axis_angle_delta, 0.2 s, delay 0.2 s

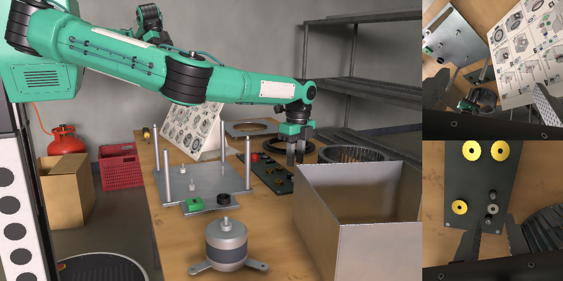R 736 -345 76, -1 0 -100, 94 34 -1, 31. L 438 107 343, 22 -42 -88, 73 67 -14, 110. Base. Camera 251 -1157 439, 26 92 -30, 96 -28 -3

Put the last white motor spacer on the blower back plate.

right position: -0.1 0.0 -0.7; rotation: 0.18 -0.98 0.10 0.4
left position: -0.1 0.0 0.0; rotation: -0.24 0.96 0.13 0.1
